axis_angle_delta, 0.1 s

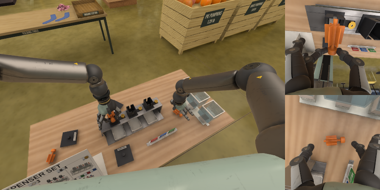R 544 -335 91, 19 -27 -94, -81 -58 0, 104, tips 0 -61 145, 23 101 131, 0 60 147, -23 102 130. L 441 123 240, -20 -7 -98, 34 -94 0, 19, tips 0 18 145, 23 -78 145, 0 -18 146, -23 -78 145. Base. Camera 130 -10 864, 59 -7 -80, -12 -99 0

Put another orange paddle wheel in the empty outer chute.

right position: -0.2 -0.8 -2.0; rotation: -0.38 -0.79 0.48 0.8; gripper: 10.4; thumb: 0.0 -0.1 0.0; index: 0.0 0.2 -0.2; middle: 0.0 0.0 0.0; ring: 0.0 0.0 0.0
left position: 0.0 0.0 0.0; gripper: 0.4; thumb: 0.0 -1.9 -0.8; index: 0.0 0.0 0.0; middle: 0.0 2.8 -1.3; ring: 0.0 0.0 0.0
base: 0.0 0.0 0.0
